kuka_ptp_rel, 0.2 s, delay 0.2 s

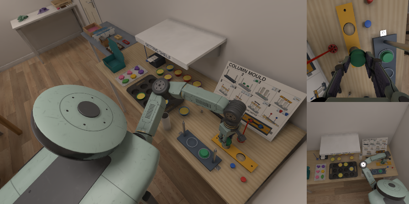R joints -13 110 79 109 69 94 24, 550 -317 927, 3 0 -100, -85 52 -2, 42. Torso joints 593. Base. Camera 51 -365 1764, 49 48 -73, 54 -82 -18

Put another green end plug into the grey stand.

PTP_REL {A1 -7.58, A2 -1.29, A3 -2.97, A4 7.10, A5 -1.15, A6 -0.11, A7 0.13}
GRIP(32.5)
